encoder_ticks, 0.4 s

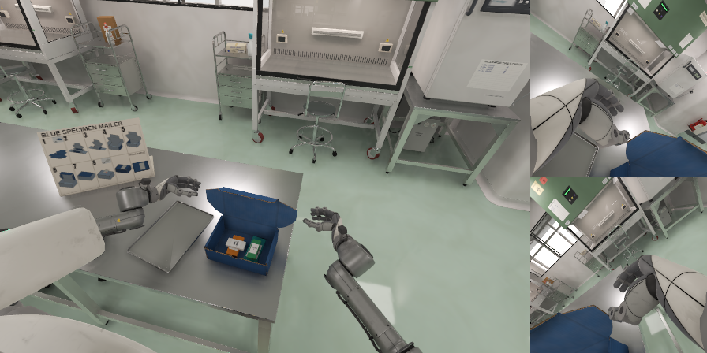R joints 23 51 -41 102 20 -16 120, 702 -204 182, 31 90 -30, 93 -36 -12, 39, tips 14 23 134, 25 78 135, 7 79 135, -11 79 131. L joints 27 59 -48 96 17 -5 129, 707 254 181, 29 -91 -30, -93 -34 12, 39, tips 14 -23 134, 24 -78 136, 6 -79 135, -11 -79 132. Torso joints 786. Base. Camera 83 -193 894, 72 19 -66, 28 -96 3
2311,2625,1580,3207,2275,1864,3412,39,14,23,134,25,78,135,7,79,135,-11,79,131,2351,2719,1497,3144,2244,1994,3518,39,14,-23,134,24,-78,136,6,-79,135,-11,-79,132,786,0,0,2048

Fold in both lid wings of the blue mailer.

2306,2568,1586,3209,2198,1839,3426,33,15,29,133,25,76,135,7,76,135,-11,77,131,2303,2637,1569,3183,2170,1907,3503,37,14,-24,134,24,-77,136,6,-78,135,-11,-78,132,786,0,0,2048
